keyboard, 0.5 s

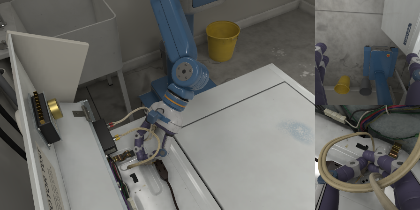R -86 588 381, -54 70 -47, -76 -17 62, 0, tips 0 -8 143, 12 0 145, -12 7 145. L 584 429 742, 0 100 0, -90 0 -44, 126, tips 0 75 145, 12 -74 147, -12 -74 147. Camera 628, -6 73 68, 100 9 0

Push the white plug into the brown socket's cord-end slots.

R> d7 r5 w1 k2 q5 j2 thumb 0 1 3 index 0 2 3 middle 0 -3 2
